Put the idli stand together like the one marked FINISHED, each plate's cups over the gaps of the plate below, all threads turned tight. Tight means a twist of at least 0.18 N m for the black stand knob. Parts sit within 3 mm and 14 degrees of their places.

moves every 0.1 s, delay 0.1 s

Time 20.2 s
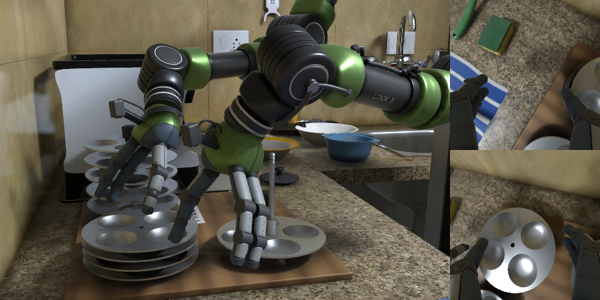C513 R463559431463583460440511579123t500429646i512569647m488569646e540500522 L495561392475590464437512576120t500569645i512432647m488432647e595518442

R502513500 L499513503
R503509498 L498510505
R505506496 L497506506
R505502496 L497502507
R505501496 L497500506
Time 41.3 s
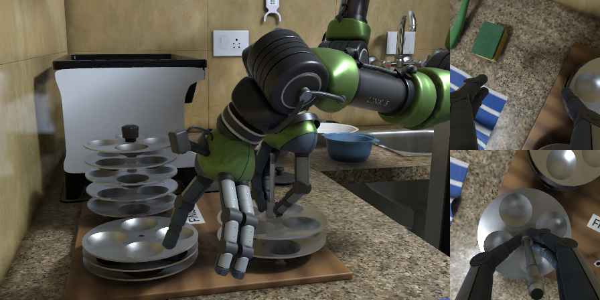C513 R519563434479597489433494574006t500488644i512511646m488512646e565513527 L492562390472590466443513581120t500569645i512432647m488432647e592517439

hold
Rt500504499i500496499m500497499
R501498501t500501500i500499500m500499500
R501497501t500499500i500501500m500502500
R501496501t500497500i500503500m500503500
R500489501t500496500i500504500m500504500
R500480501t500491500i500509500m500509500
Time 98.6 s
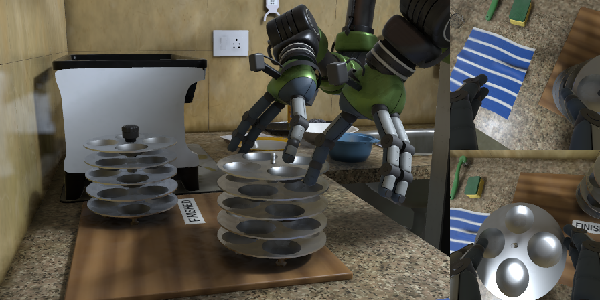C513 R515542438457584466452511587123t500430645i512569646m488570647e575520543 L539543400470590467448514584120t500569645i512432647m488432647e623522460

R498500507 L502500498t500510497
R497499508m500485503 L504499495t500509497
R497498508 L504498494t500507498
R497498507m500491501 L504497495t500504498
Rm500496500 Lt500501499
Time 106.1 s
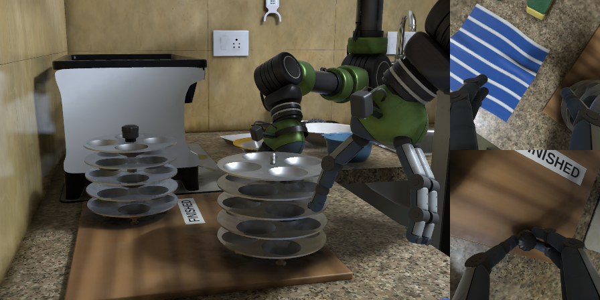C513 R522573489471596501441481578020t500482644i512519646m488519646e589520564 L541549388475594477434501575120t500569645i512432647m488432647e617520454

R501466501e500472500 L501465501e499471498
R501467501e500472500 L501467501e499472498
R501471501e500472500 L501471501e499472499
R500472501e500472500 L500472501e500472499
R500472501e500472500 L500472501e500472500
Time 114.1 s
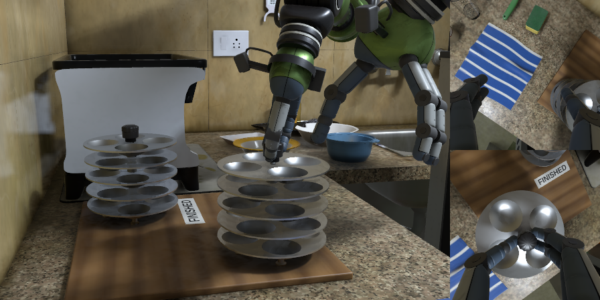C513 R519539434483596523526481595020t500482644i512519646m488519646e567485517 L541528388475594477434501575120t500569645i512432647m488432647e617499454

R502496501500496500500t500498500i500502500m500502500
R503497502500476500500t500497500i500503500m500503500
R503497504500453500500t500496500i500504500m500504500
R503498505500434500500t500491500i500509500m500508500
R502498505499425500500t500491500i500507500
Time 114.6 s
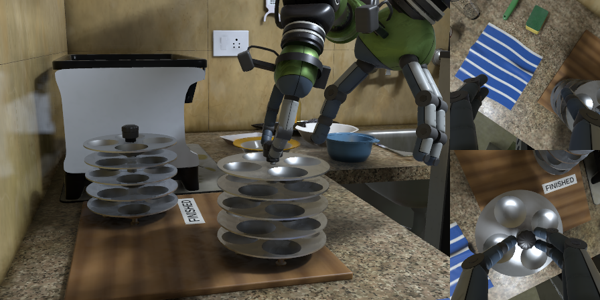C513 R519539434477596518497480598029t500477645i512523646m488523646e568487519 L541528388475594477434501575120t500569645i512432647m488432647e617499454

R502498504499421500500t500493501
R501498503498420500500t500497501i500502500
R501498502499420500500
R501498502499420499500
R500498502499420499500
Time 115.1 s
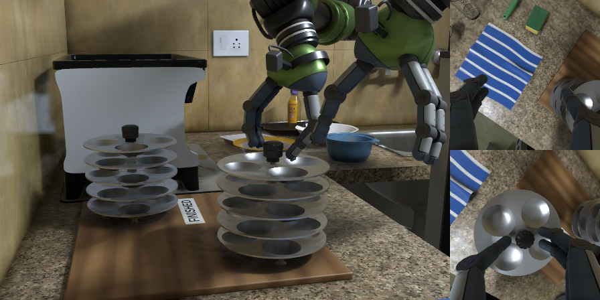C513 R519539435472595489412480544043t500469646i512529646m488529646e565488523 L541528388475594477434501575120t500569645i512432647m488432647e617499454

R499497503499424498500
R501498503500444498500
R501498503500468498500
hold
hold
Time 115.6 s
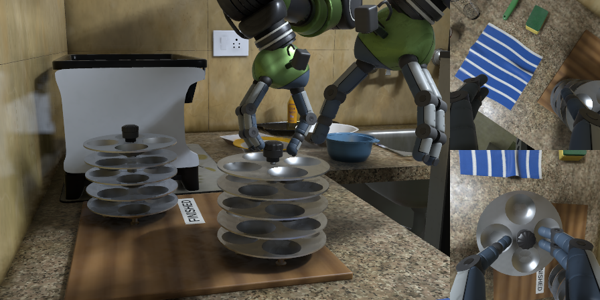C513 R519538435491596472407481468043t500469646i512530646m488529646e557482517 L541528388475594477434501575120t500569645i512432647m488432647e617499454

hold
hold
R501501501t500504500i500496500m500496500
R501502501t500512500i500488500m500489500
Rt500512500m500489500
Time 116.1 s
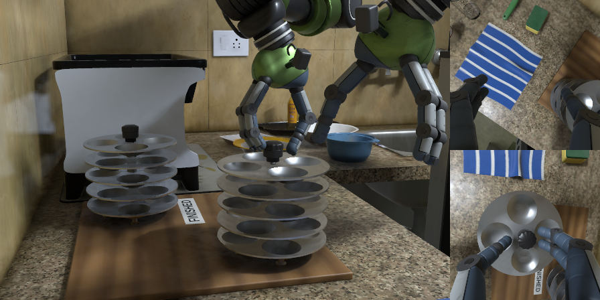C513 R519538435492596472408482465040t500471646i512528646m488528646e557482516 L541528388475594477434501575120t500569645i512432647m488432647e617499454

Rt500502499i500499500m500499500
R501500501t500506498i500496499m500495499
Rt500511495i500492497m500491497
Rt500516494i500487496m500487496
R501500502
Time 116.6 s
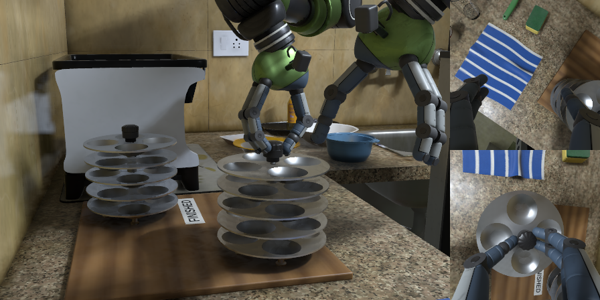C513 R519539435491596472408482466022t500481644i512520646m488520646e557482516 L541528388475594477434501575120t500569645i512432647m488432647e617499454

R502502502
R502504503500504500500
R503505502500524501500t500512496
R503505501500548500500
R503504500500566500500
R503504499500576499500
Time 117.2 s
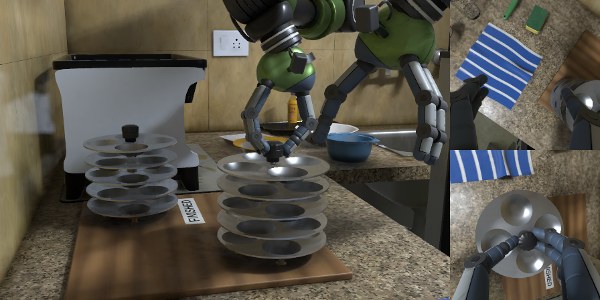C513 R520539435482595476402480494020t500482643i512520646m488520646e559484519 L541528388475594477434501575120t500569645i512432647m488432647e617499454

R502504499500579499500
R501504499499581499500
R500504499498581499500
R500504500498581500500
R499504500498581500500
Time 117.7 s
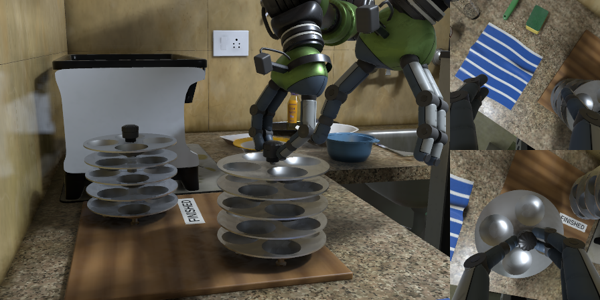C513 R519539434471596505448480583020t500482644i512519646m488519646e566488523 L541528388475594477434501575120t500569645i512432647m488432647e617499454

R499504500498576500500
R500504500498556501500
hold
hold
R502503502500506500500
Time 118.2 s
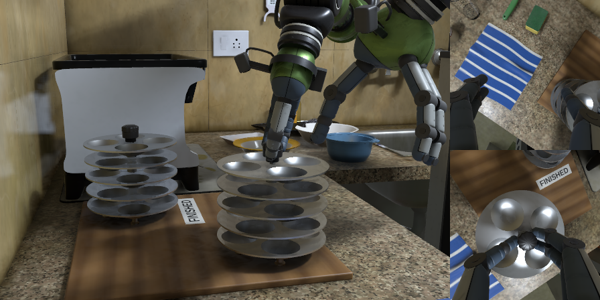C513 R519540434482596523523482596020t500482644i512519646m488519646e568486517 L541528388475594477434501575120t500569645i512432647m488432647e617499454

hold
hold
hold
R502501501t500509498i500492498m500492498
R502499501t500503499i500497499m500497499
R502498501t500499500i500501500m500501500
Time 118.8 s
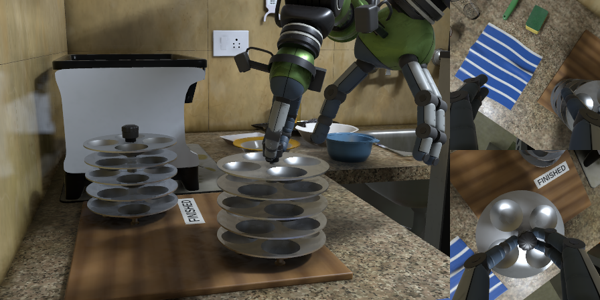C513 R519539434482596524526481595021t500482644i512520646m488520646e568485517 L541528388475594477434501575120t500569645i512432647m488432647e617499454

R502497501500496500500t500498500i500502500m500502500
R503497502500475500500t500497500i500503500m500503500
R503497503500452500500t500496500i500504500m500504500
R503497504500434500500t500491501i500508500m500507500
R502498504499425500500t500492501i500506500
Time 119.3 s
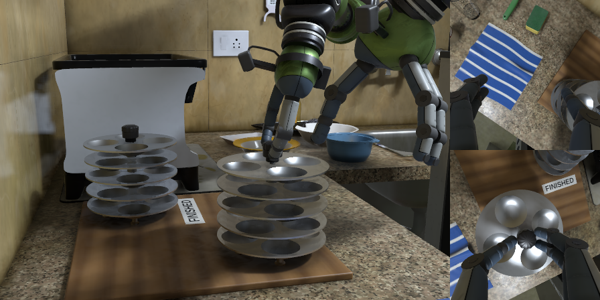C513 R519539434476595518496480598029t500478644i512524646m488524646e568487519 L541528388475594477434501575120t500569645i512432647m488432647e617499454

R502498504499422499500t500493501m500505500
R501499503499420499500
R501498502499420499500
R500498502499419499500
R500498503499420499500
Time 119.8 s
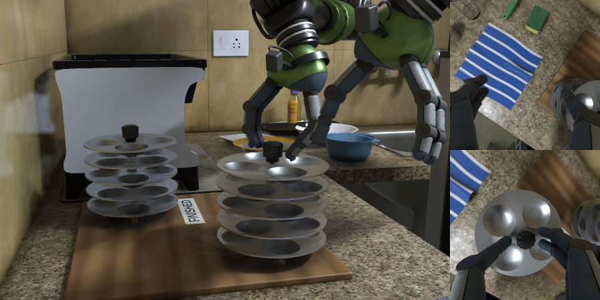C513 R519539435473596489412480544043t500470645i512529646m488530646e565488523 L541528388475594477434501575120t500569645i512432647m488432647e617499454

R500498503499424499500
R501498503499444498500
R501498503500468498500
hold
hold
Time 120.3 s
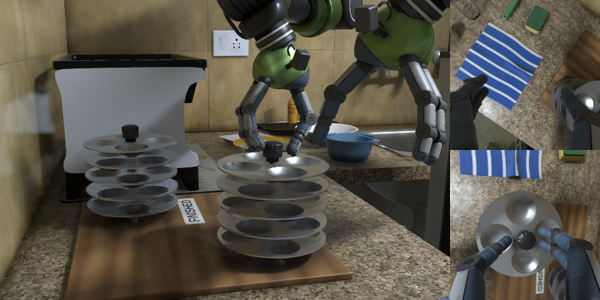C513 R519538435491596472407481467043t500470645i512529646m488530646e557482517 L541528388475594477434501575120t500569645i512432647m488432647e617499454

hold
hold
R501501501t500504500i500497500m500496500
Rt500511500i500489500m500489500
R501502501t500511500m500489500
Rt500507500i500493500m500493500
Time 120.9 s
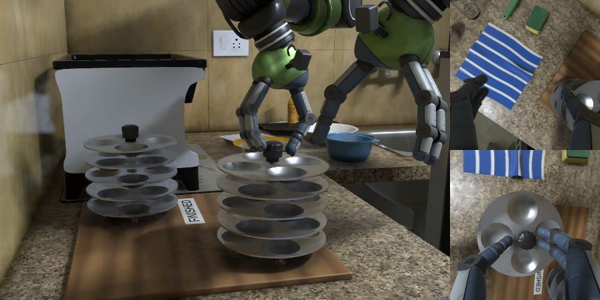C513 R519539435491596472408482465036t500473645i512526646m488526646e557482516 L541528388475594477434501575120t500569645i512432647m488432647e617499454

Rt500503499i500498500
Rt500507497i500496498m500494498
Rt500512495i500492497m500490496
R501501501
R502503502t500512496i500491498m500489497
R502505502500504500500
R503505501500524500500t500512496m500488497
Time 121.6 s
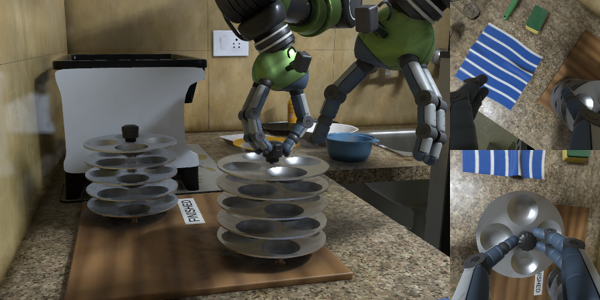C513 R519539435491596472408482465022t500481644i512519645m488521646e557482516 L541528388475594477434501575120t500569645i512432647m488432647e617499454

R503505500500548500500t500512496i500490497m500487496
R503504499500566500500
R503504499500576500500
R502504499499579499500
R501504499499581499500
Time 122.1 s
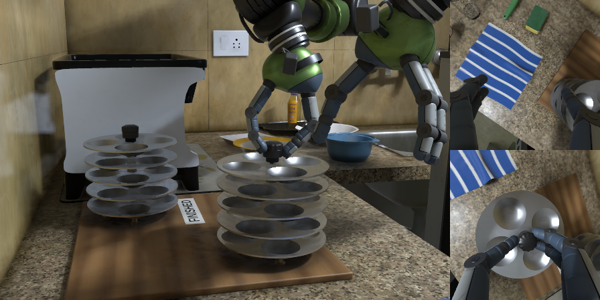C513 R520540434476595483405480523021t500482644i512519646m488521646e562486521 L541528388475594477434501575120t500569645i512432647m488432647e617499454

R501504499498581499500
R500504500498581500500
R500504500498580500500
R500504500498576500500
R500504500498556500500
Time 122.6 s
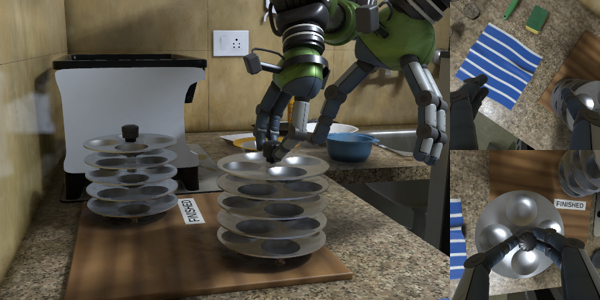C513 R519540434474595514478480595021t500482644i512519645m488520646e567488521 L541528388475594477434501575120t500569645i512432647m488432647e617499454

R501504501499533501500
hold
hold
R503504502500502500500
hold
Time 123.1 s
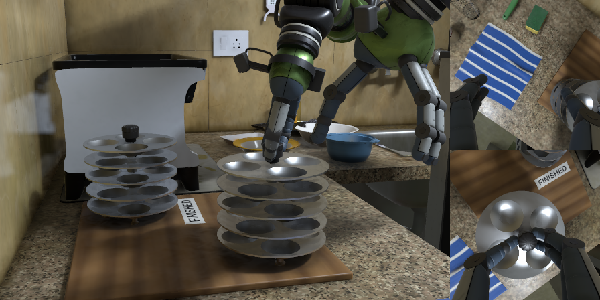C513 R518540434482596523526482595021t500482644i512519645m488520646e568485517 L541528388475594477434501575120t500569645i512432647m488432647e617499454

hold
R503501502t500509497i500492498m500491497
R503499501t500503499i500497499m500497499
R502498501t500499500i500501500m500501500
R502497501500496499500t500498500i500502500m500502500
R503497502500476499500t500497500i500503500m500503500
R504497503500452500500t500496500i500504500m500504500
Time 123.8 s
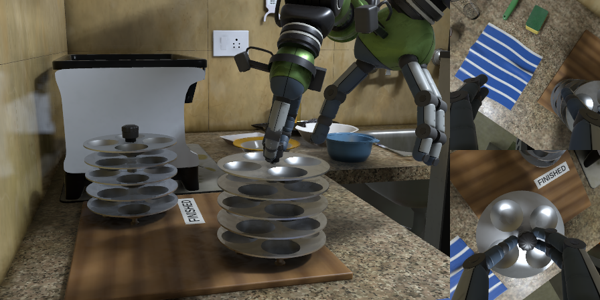C513 R519539434482596523525481595024t500480644i512521646m488522646e568485517 L541528388475594477434501575120t500569645i512432647m488432647e617499454

R504497504500434500500t500492501i500508500m500507500
R503498504499425500500t500492501
R502498504499422500500
R501499503499420500500t500496501i500502501
R500498502499420499500
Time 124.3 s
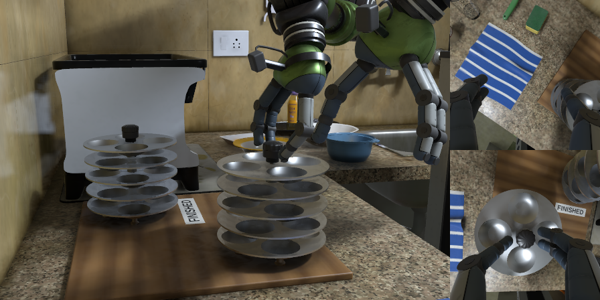C513 R520539435471596505448480583041t500471645i512529646m488529646e567488523 L541528388475594477434501575120t500569645i512432647m488432647e617499454

R500498502499420499500
R499498503499420499500
R500498503499424498500
R501498503500444498500
R502498503500468498500
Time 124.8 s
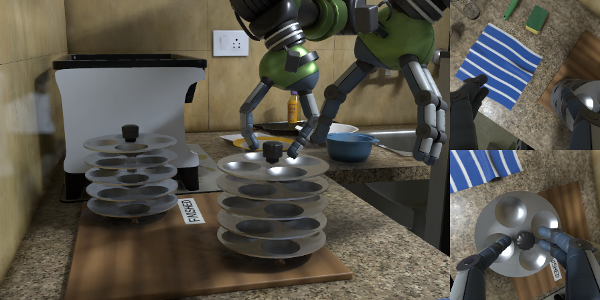C513 R519539435482595476402480492043t500469646i512530647m488529646e559484519 L541528388475594477434501575120t500569645i512432647m488432647e617499454

R502498502500486499500
hold
hold
hold
R500501501t500505500i500495500m500496501
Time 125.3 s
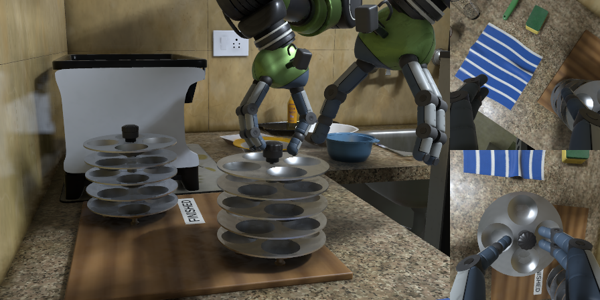C513 R520538435491596472408481465043t500469646i512530647m488529646e557482517 L541528388475594477434501575120t500569645i512432647m488432647e617499454

R500502501t500512500i500487500m500489501
R500502501t500513500m500488500
Rt500503499i500497499m500497499
Rt500507497i500495498m500494498
Rt500512495i500491497m500490497
R501500502t500516494i500488496m500487496
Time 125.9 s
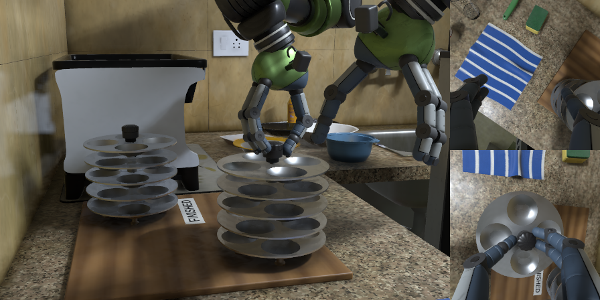C513 R519539435491596472408481465023t500480645i512519646m488521646e557482516 L541528388475594477434501575120t500569645i512432647m488432647e617499454

R501500502t500514495
R502502502t500514495m500487496
R503505503500504500500t500509497i500493498m500491497
R503505502500524500500
R503505501500548500500t500510497i500491497m500489497
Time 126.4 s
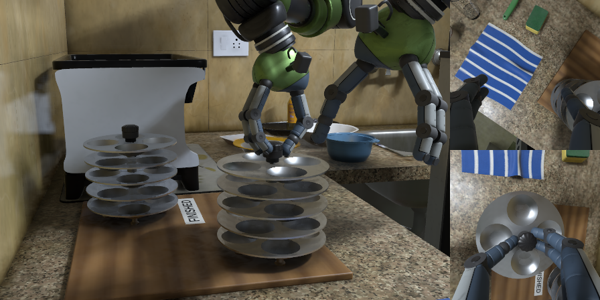C513 R519539435490596472407481468021t500482644i512518646m488521646e557482517 L541528388475594477434501575120t500569645i512432647m488432647e617499454

R504504500500567500500t500511496i500490497m500488496
R503504499500576499500t500513496i500489497m500487496
R503504499499579499500
R502504499499580499500t500512496i500489496
R501504500499581499500i500488496
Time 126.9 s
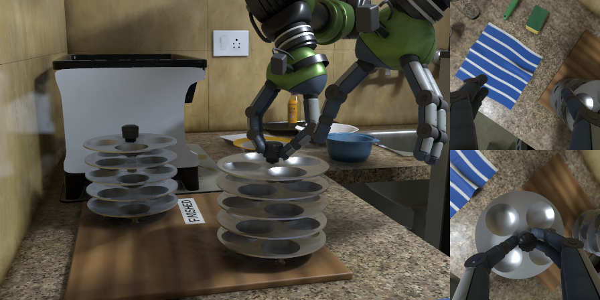C513 R519540434471595491417480553020t500482644i512518646m488520646e564487523 L541528388475594477434501575120t500569645i512432647m488432647e617499454

R501504500498581499500
R501504500498581500500
R500504500498576500500
R500504500498556501500
R501504500
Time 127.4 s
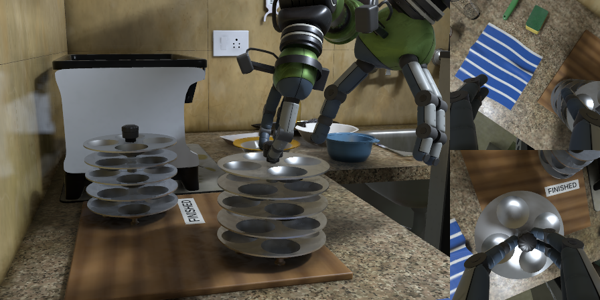C513 R519540434479596520507481598020t500482644i512518645m488520646e567487520 L541528388475594477434501575120t500569645i512432647m488432647e617499454

R503504501499515501500
hold
hold
hold
hold
